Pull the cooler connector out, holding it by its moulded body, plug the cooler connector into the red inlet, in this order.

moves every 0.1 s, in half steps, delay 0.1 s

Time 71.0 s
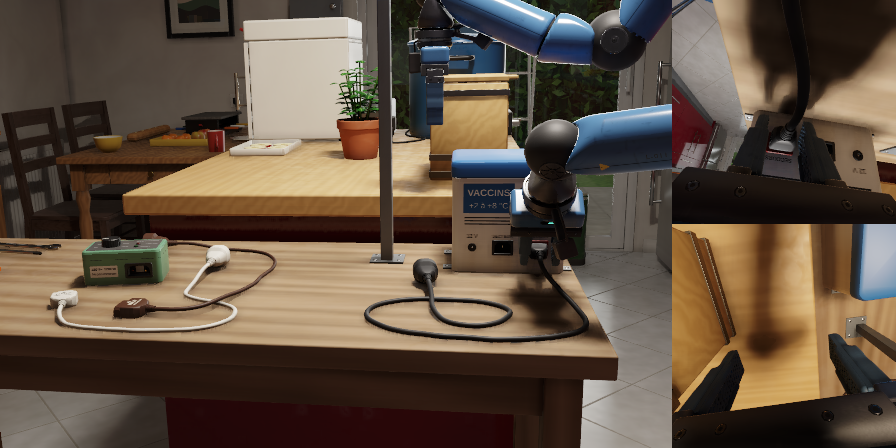C513 R543532588500600500488500401094e613498559 L572577512511577563402500518034e634510439

L495498466
L498500478
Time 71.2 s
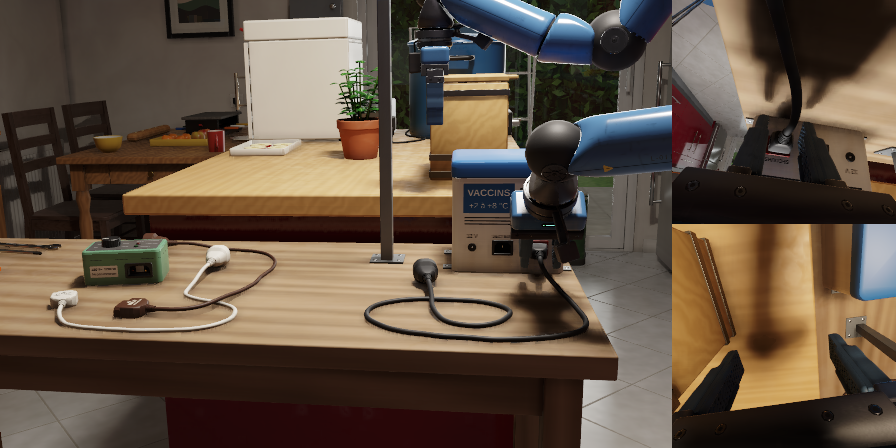C513 R543532588500600500488500401094e613498559 L571576509511577563402500518034e634510438

hold
hold
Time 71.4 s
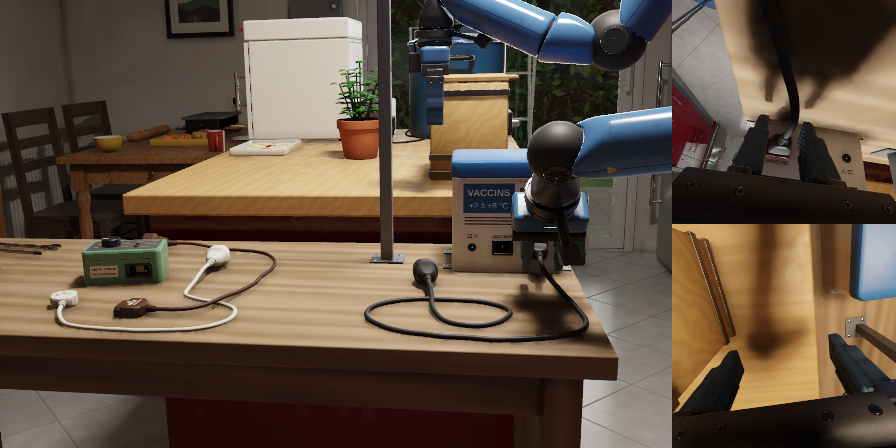C513 R543531588500600500488500401094e613498559 L571577508511577563402500517034e635510438

L500500502500500500481
hold
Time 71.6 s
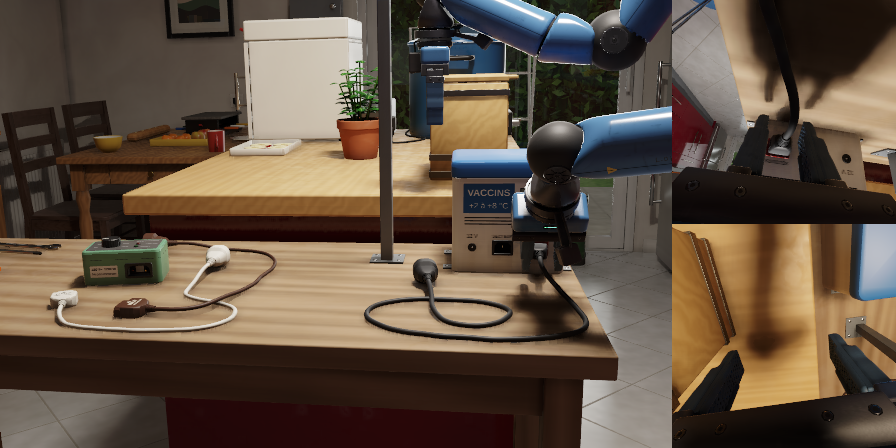C513 R543532588500600500488500401094e613498559 L571577508511577563402500517034e635510438

L500498500
hold
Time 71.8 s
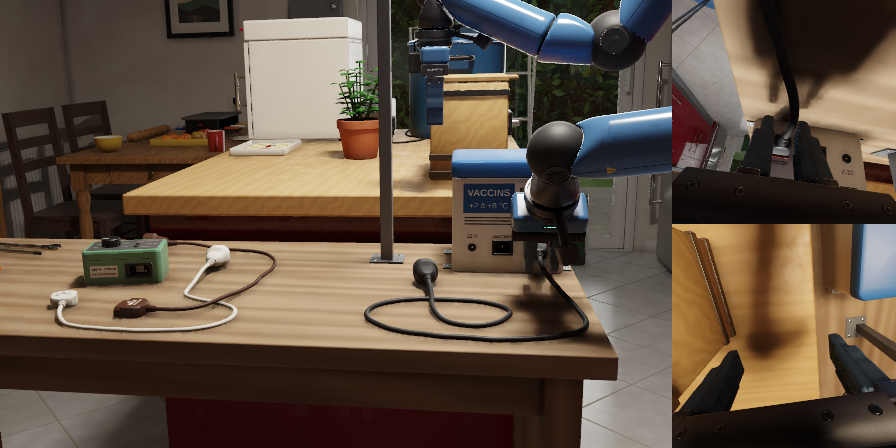C513 R543532588500600500488500401094e613498559 L571577508511577563402500517015e635510438

hold
L501500508
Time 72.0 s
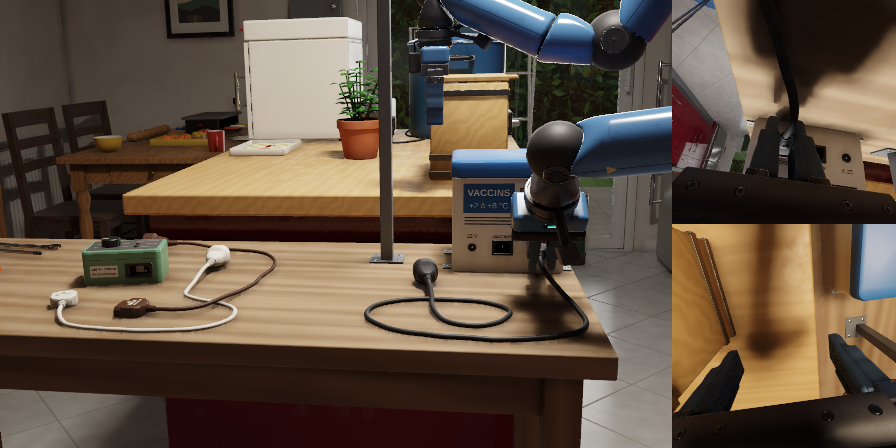C513 R543532588500600500488500401094e613498559 L571576508511577563402500517015e635510438

L503500516
L504500520
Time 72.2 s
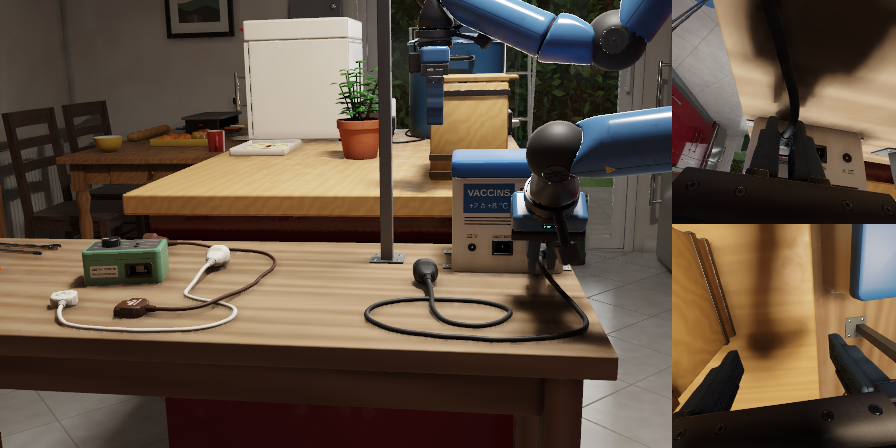C513 R543531588500600500488500401094e613498559 L571577509511577563401500517015e634510438

L506498526
L506498532
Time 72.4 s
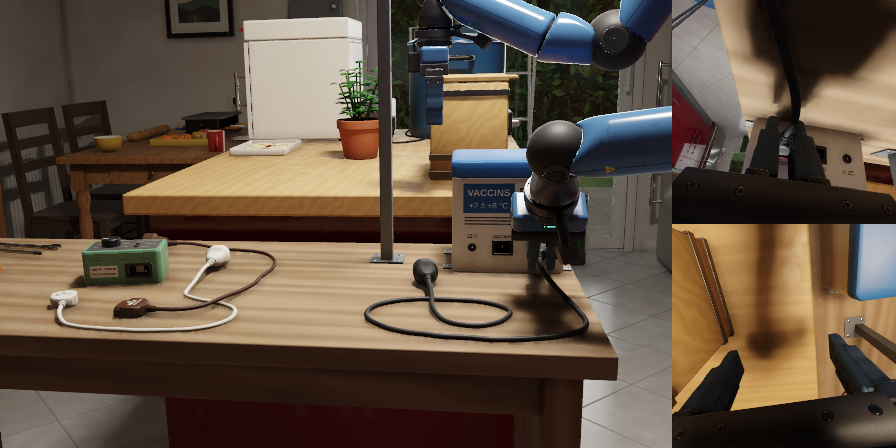C513 R543531587500600500488500401094e613498559 L571577509510577562401500517015e634510438

L507498538
L507498542
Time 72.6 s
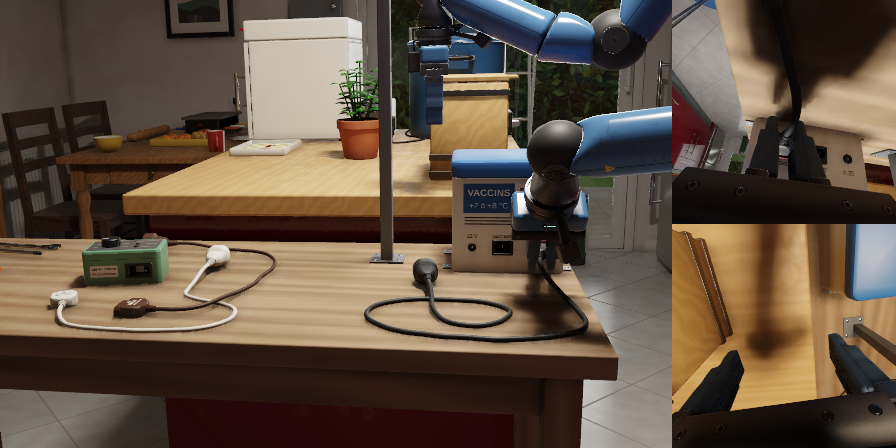C513 R543531586500600501488501401094e613498559 L571577509510578562401500516015e634510439

L507498544
L507498540
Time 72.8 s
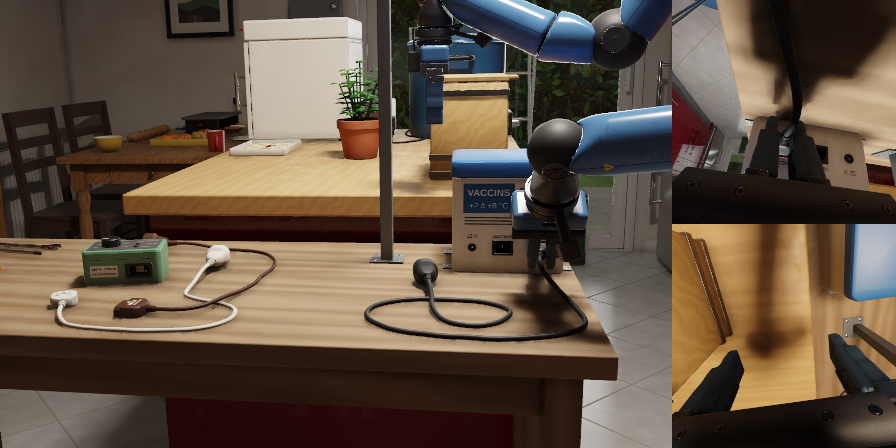C513 R543531586500600501488501401094e613498559 L572577510510578561401500516015e634510439

hold
L507498542
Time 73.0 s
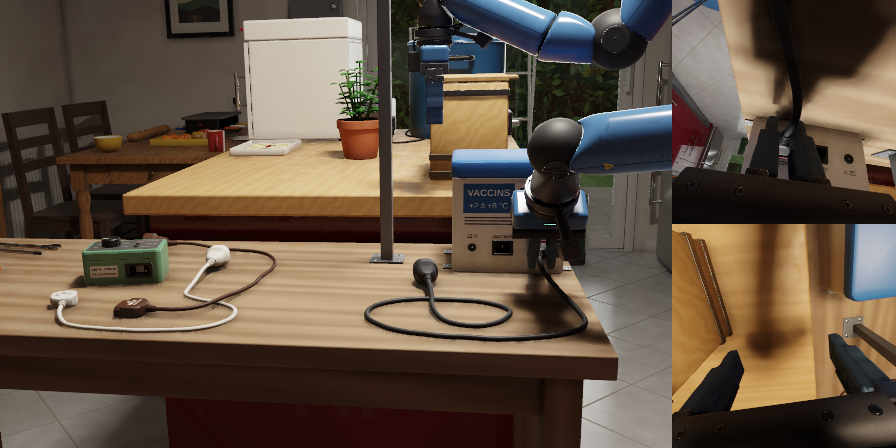C513 R543531586500600501488501401094e613498559 L572577510510578561401500516015e634510439

hold
hold
L504500522506504500514
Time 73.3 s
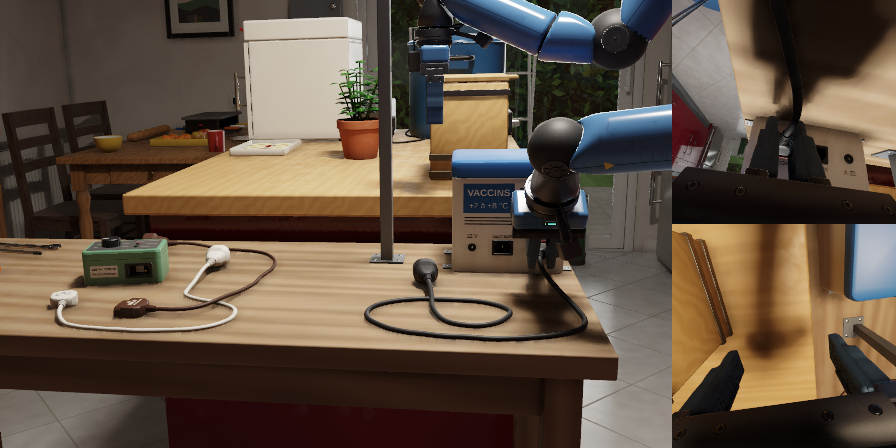C513 R543531586500600501488501401094e613498559 L572577510510579561401500516016e634510439

L502500502506504500529
L499496492
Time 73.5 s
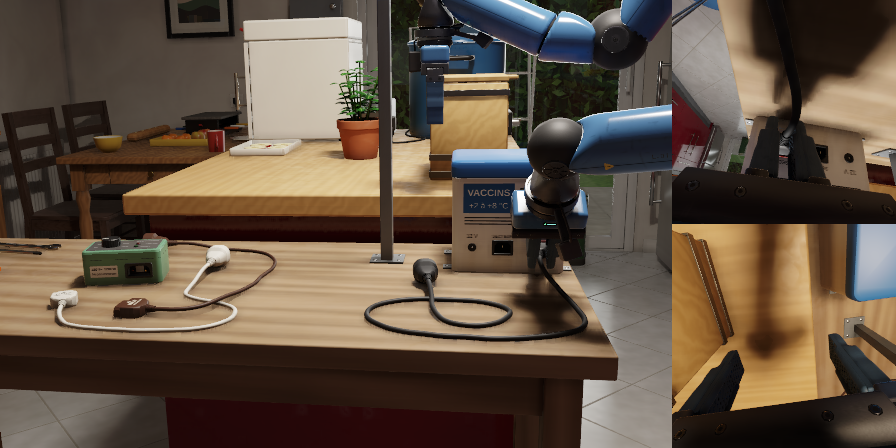C513 R543531588500600500487500401094e614498559 L572576510510578562401500517015e634510439

L499486486504502500540
L496462476504502500540
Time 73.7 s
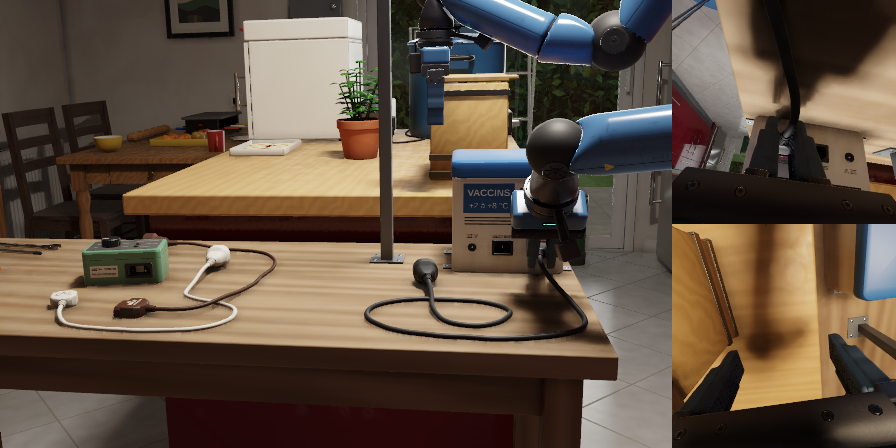C513 R544532590500600500487500401094e614498560 L571575510511577563402500517031e635510439

L495442464502502500540
L495434462500500500535
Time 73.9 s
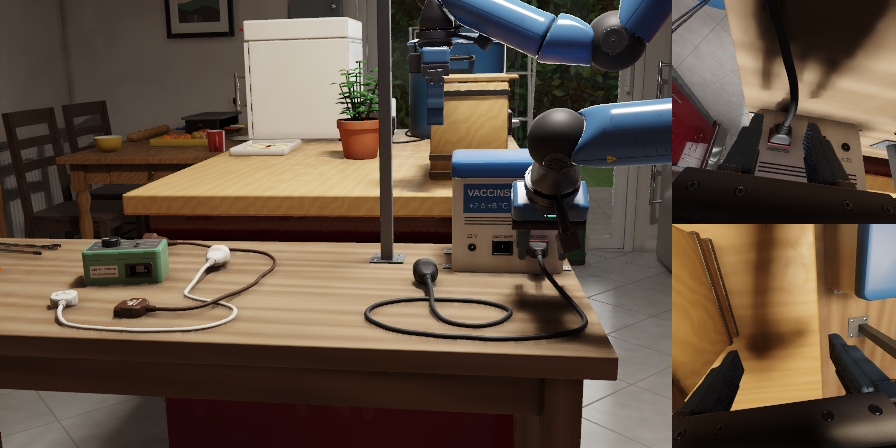C513 R544532589500600500487500401094e614498559 L571569505511577563402500518059e637511437

L495438466
L496454478
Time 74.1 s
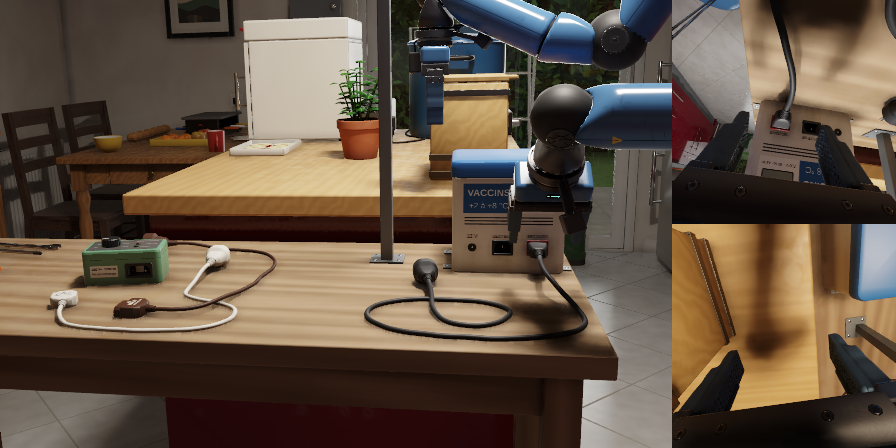C513 R543531587500600500488500401094e613498559 L570562501511577563401500517080e639511436

L497470488
L498486494
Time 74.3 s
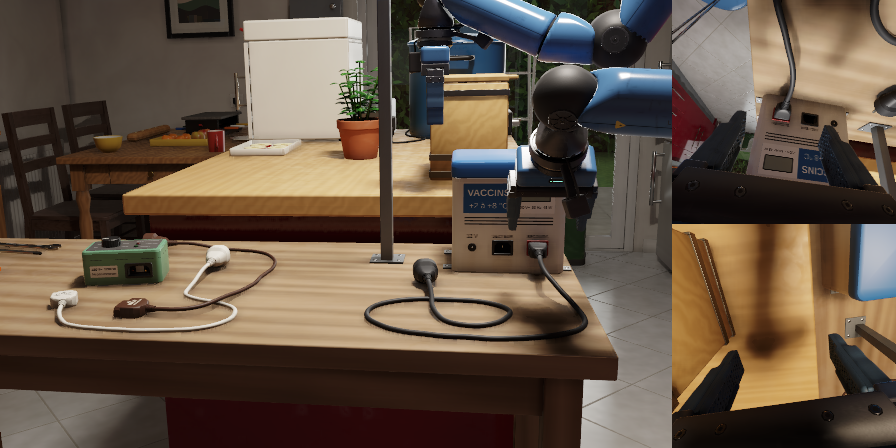C513 R543532588500600500488500401094e613498559 L570559499511577563401500517080e639511436

L500496496
hold
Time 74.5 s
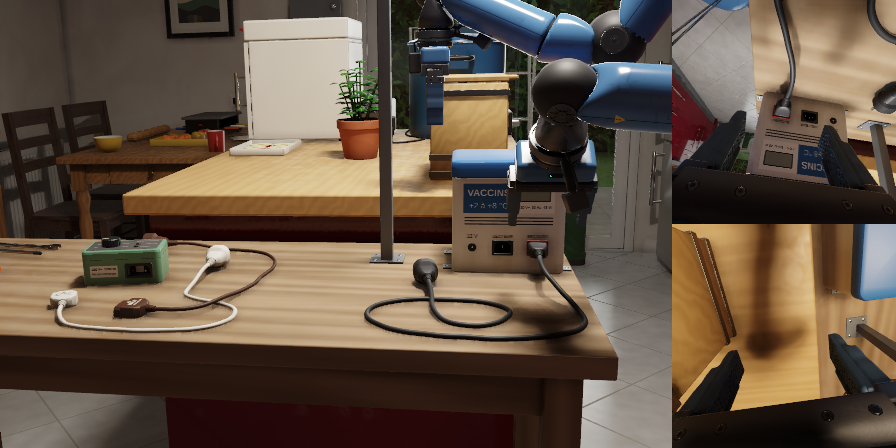C513 R543532588500600500488500401094e613498559 L570558499511577563401500517080e639511436

hold
hold
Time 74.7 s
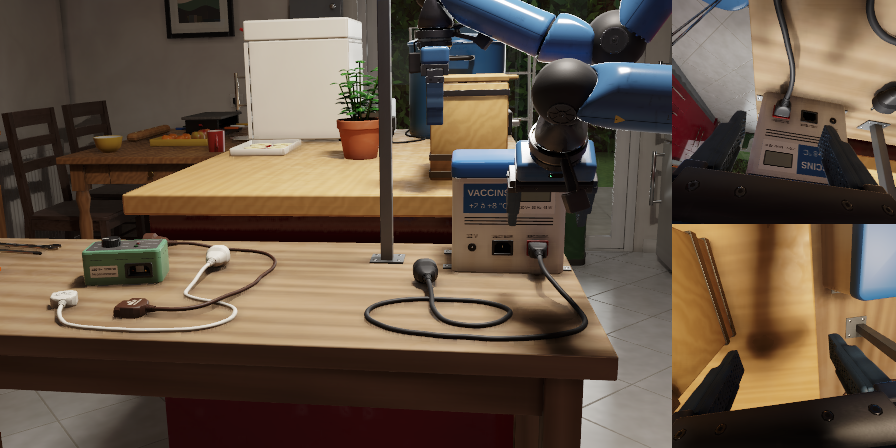C513 R543531588500600500488500401094e613498559 L570558499511577563401500517080e639511436

hold
hold
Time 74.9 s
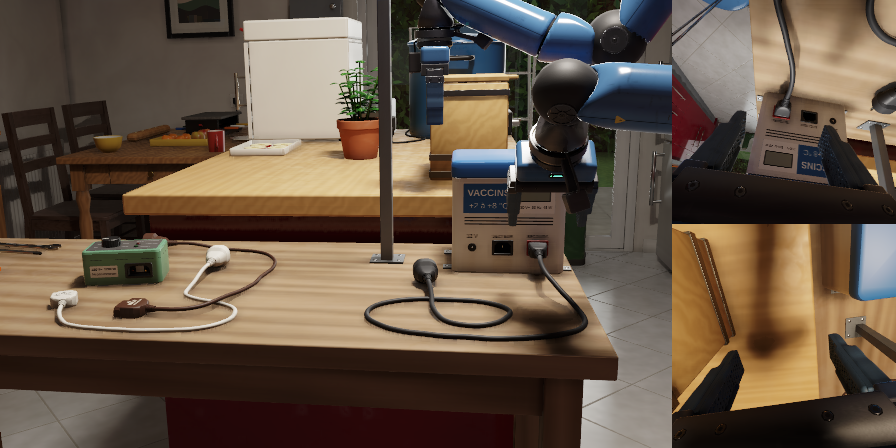C513 R543531588500600500488500401094e613498559 L570558499511577563401500517080e639511436

hold
hold
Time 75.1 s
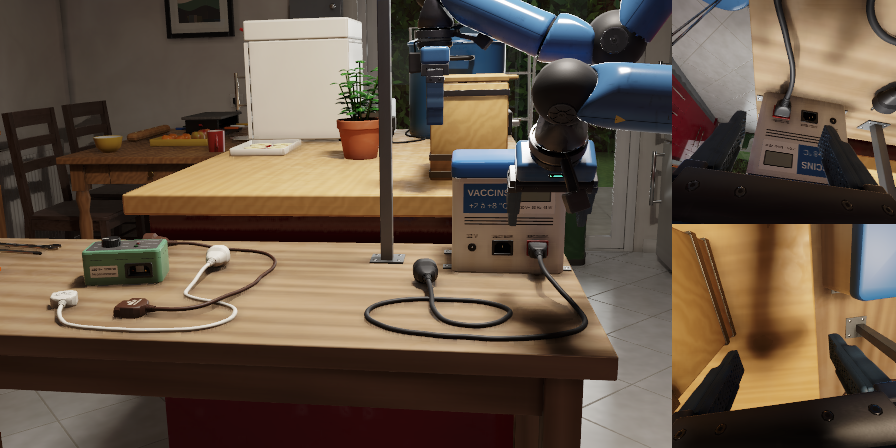C513 R543532588500600500488500401094e613498559 L570558499511577563402500517080e639511436

hold
hold
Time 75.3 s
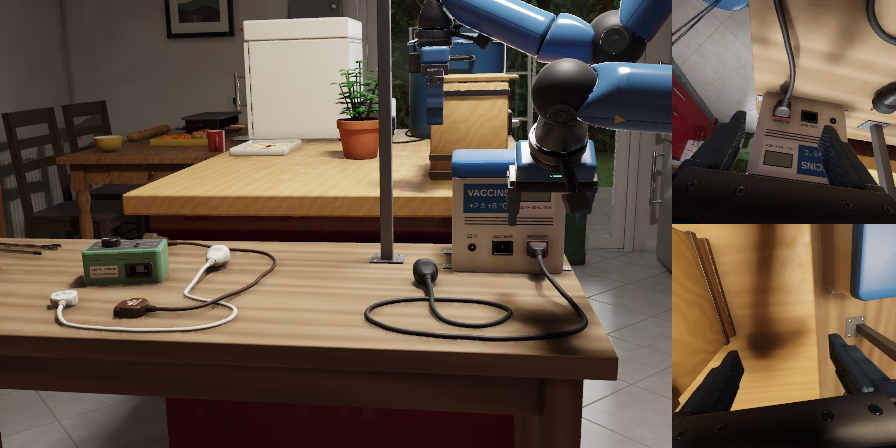C513 R543532588500600500488500401094e613498559 L570558499511577563402500517080e639511436

hold
hold
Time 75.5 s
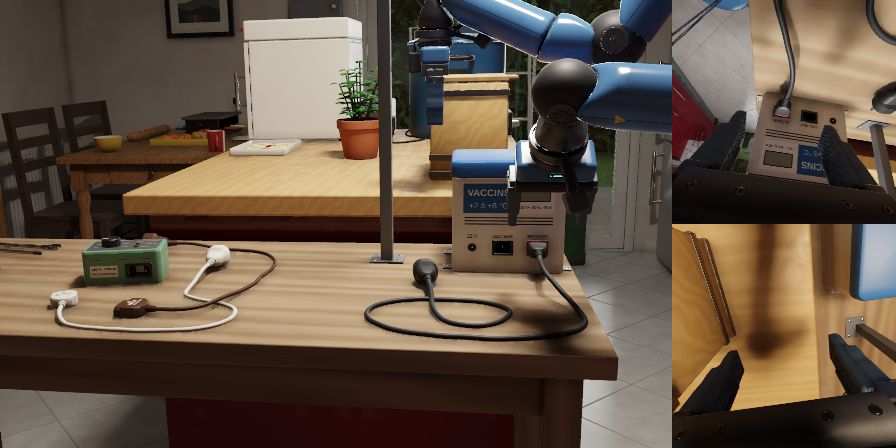C513 R543532588500600500488500401094e613498559 L570558499511577563401500517080e639511436

hold
hold
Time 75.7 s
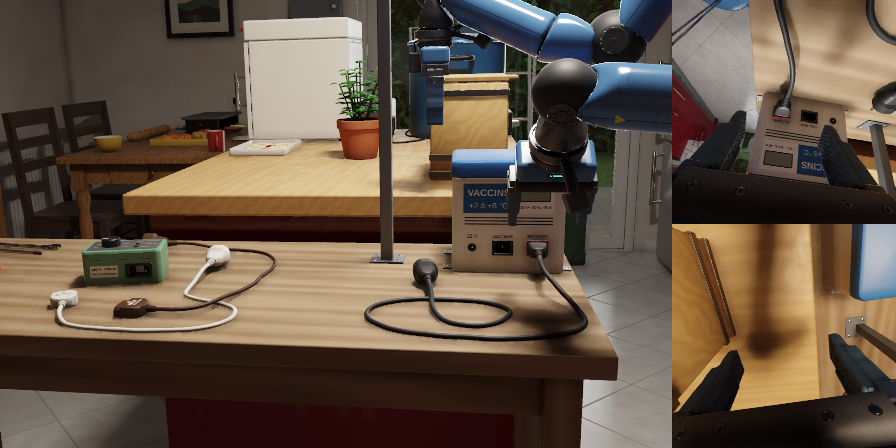C513 R543532588500600500488500401094e613498559 L570558499511577563401500517080e639511436

hold
hold
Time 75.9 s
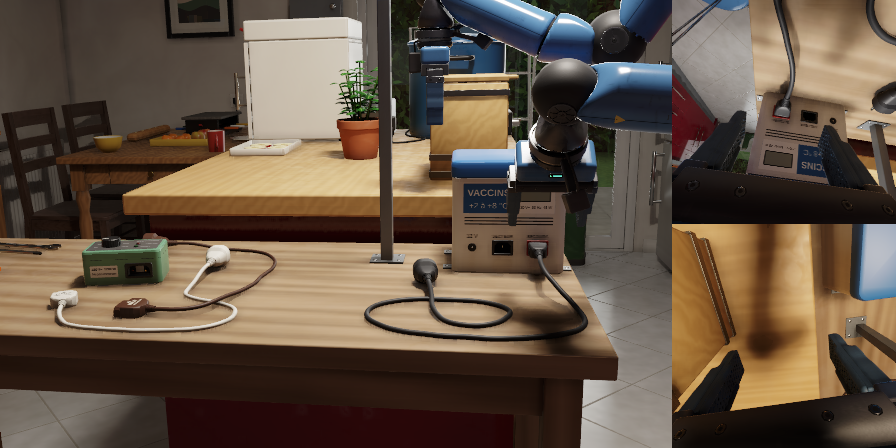C513 R543532588500600500488500401094e613498559 L570558499511577563401500517080e639511436

done
